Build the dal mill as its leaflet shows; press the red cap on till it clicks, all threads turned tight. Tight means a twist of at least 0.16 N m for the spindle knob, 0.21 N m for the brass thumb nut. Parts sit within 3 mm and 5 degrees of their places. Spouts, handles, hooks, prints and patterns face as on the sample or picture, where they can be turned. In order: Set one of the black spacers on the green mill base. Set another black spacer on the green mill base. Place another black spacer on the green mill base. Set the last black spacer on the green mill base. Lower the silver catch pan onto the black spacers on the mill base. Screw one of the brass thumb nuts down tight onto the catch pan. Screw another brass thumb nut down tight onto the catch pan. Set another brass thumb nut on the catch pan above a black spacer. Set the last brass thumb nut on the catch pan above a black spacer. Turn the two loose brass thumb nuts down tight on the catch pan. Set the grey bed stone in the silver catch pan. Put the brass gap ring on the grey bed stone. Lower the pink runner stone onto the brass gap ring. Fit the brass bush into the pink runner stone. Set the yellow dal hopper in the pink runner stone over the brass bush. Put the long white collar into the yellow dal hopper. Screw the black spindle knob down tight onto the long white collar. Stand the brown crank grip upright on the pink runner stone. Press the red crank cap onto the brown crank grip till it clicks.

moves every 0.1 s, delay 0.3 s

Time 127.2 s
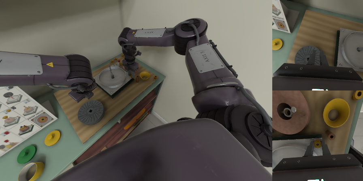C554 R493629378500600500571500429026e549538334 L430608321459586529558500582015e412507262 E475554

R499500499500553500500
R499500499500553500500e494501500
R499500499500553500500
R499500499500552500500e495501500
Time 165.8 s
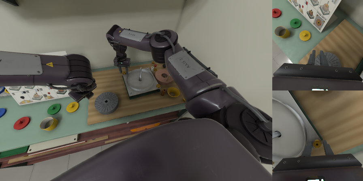C554 R479628385500600500402500518038e528545331 L431608321459587529558500582015e412507262 E475554

R501500498500495500500e494499498
R501500497500486500500e495497498
R501499497500470500500
R501499498500455500500
R501498498500448500500
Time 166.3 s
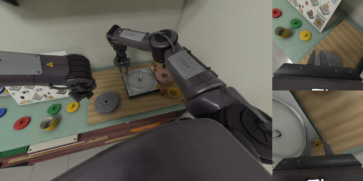C554 R479628385500600500401500515038e528544331 L431608321459586529558500582015e412507262 E475554

R501499497500447500500e495490497
R501499498500447500500
R501499498500448500500
R501499498500448500500
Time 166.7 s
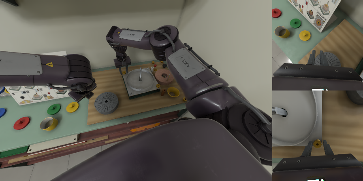C554 R479628385500600500411500455038e528541331 L431608321459586529558500582015e412507262 E475554

R501499498500447500500e496502499
R501500498500448500500e496507500
R501500499500448500500
R501499499500447500500e495504499
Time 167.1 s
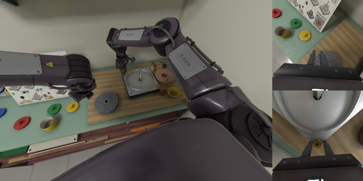C554 R479628385500600500482500402038e528536330 L431608321459586529558500582015e412506262 E475554

R500499498500447500500
R501500498500448500500e496503499
R501499498500447500500e497506500
R502499498500447500500
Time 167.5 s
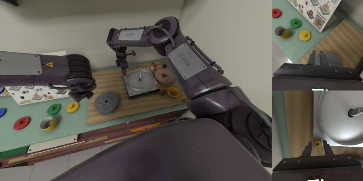C554 R479628385500600500559500419038e528536330 L431608321459587529558500582015e412507262 E475554

R501499498500448500500e495503499
R500499498500447500500e495504499
R501500498500447500500e495504499
R500499498500447500500e496503499
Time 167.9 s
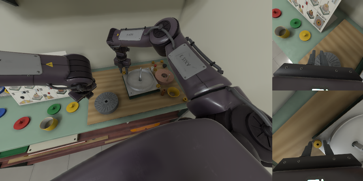C554 R479628385500600500599500487038e528536330 L431608321459586529558500582015e412507262 E475554

R501499498500448500500e495504499
R501499498500448500500e497506500
R501499498500447500500
R501499498500447500500e495503499
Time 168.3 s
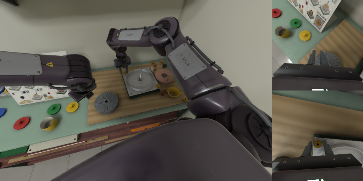C554 R479628385500600500578500563038e528536330 L431608321459587529558500582015e412507262 E475554

R500499499500447500500e497506500
R501500498500448500500e495504499
R501499498500450500462
R501499498500464500500
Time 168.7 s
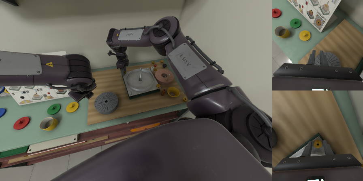C554 R479628385500600500517500598038e528536330 L431608321459586529558500582015e412507262 E475554

R501499498500481500500
R501499498500497500500
R501499498500511500500
R501500499500530500500
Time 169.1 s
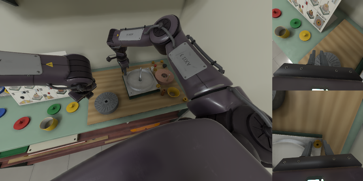C554 R479628385500600500447500585038e528534330 L431608321459586529558500582015e412507262 E475554

R501500498500546500500
R501500498500552500500
R501500498500553500500
R501500498500553500500
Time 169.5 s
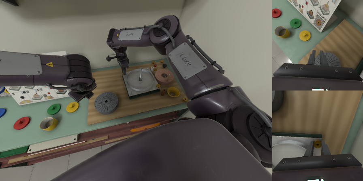C554 R479628385500600500465500594026e528536330 L431608321459587529558500582015e412507262 E475554

R501500498500553500500
R501500497500552500500e495507499
R501500497500552500500e496501499
R501500497500553500500
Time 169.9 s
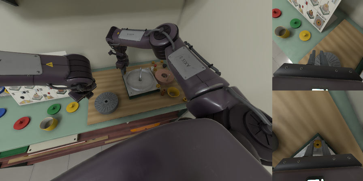C554 R479628385500600500553500585026e528542331 L431608321459586529558500582015e412507262 E475554

R501500497500553500500e496502499
R500500497500553500500
R500500497500553500500e495503499
R500500497500552500500e494501498
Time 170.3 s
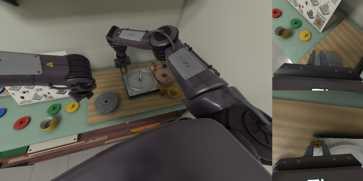C554 R479628385500600500598500520026e528542331 L431608321459587529558500582015e412507262 E475554

R500500497500552500500
R500500497500553500500e494503498
R500500497500553500500e494501498
R500500497500553500500e494503498
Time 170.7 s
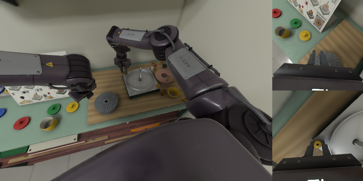C554 R479628385500600500582500443026e528542331 L431608321459586529558500582015e412507262 E475554

R500500497500553500500e494502498
R500500498500552500500
R500500498500552500500e493505498
R499500498500553500500e495501499
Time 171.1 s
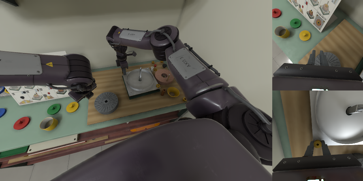C554 R479628385500600500524500403026e528542331 L431608321459586529558500582015e412507262 E475554

R499500498500553500500e495502499
R500500498500553500500e494502498
R500500498500553500500e494502498
R500500498500552500500
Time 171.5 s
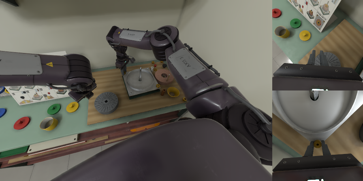C554 R479628385500600500447500415026e528542332 L431608321459586529558500582015e412507263 E475554

R500500498500550500512
R500500499500537500500
R500500499500521500500
R500500499500509500500e494500499
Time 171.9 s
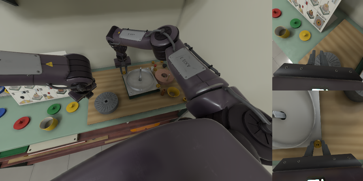C554 R479628385500600500402500480026e528542332 L431608321459586529558500582015e412506262 E475554

hold
R501499498
hold
hold
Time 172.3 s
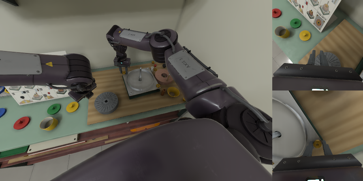C554 R479628385500600500402500518038e528544331 L431608321459586529558500582015e412507262 E475554

hold
hold
R501499498500494500500
R501499497500485500500
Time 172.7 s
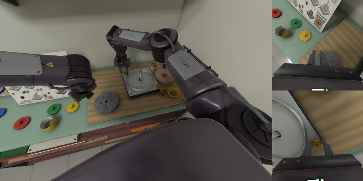C554 R479628385500600500402500518038e528544331 L431608321459586529558500582015e412507262 E475554

R501499497501470500500
R501499498501455500500
R501499498500449500500
R501499498500448500500
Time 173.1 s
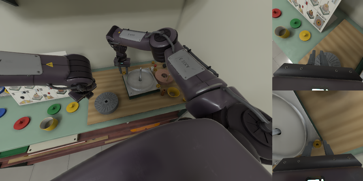C554 R479628385500600500400500501038e529542331 L431608321459587529558500582015e412507262 E475554

R501499498500447500500e492491496
R501499498500447500500
R501499498500448500500e493497497
R501499498500448500500e495504499
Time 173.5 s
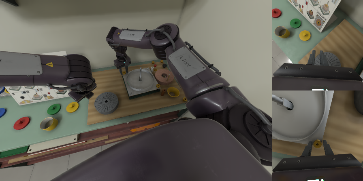C554 R479628385500600500422500438038e529540331 L431608321459586529558500582015e412507262 E475554

R500499498500447500500
R501500498500448500500e495504499
R501499498500448500500e496508500
R502500498500447500500
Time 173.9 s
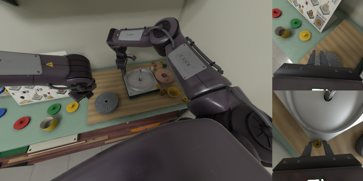C554 R479628385500600500491500400038e528537330 L431608321459586529558500582015e412507262 E475554

R501499498500447500500e496502499
R500499498500447500500
R501500498500448500500e496503499
R501499498501447500500e497506500
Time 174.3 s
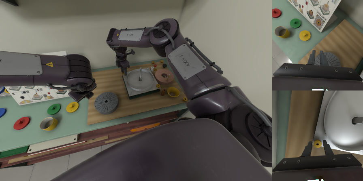C554 R479628385500600500566500425038e528537330 L431608321459587529558500582015e412507262 E475554

R501499499500447500500
R501499499500448500500e495504499
R501499498500447500500e497505500
R501500498500447500500e497506500
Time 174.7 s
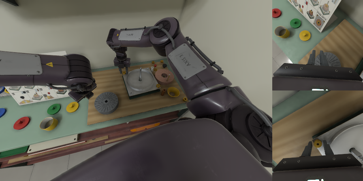C554 R479628385500600500600500497038e528537330 L431608321459587529558500582015e412507262 E475554

R501499498500448500500
R501499498500448500500e496503499
R500498498500447500500e495504499
R501500498500447500500e495504499
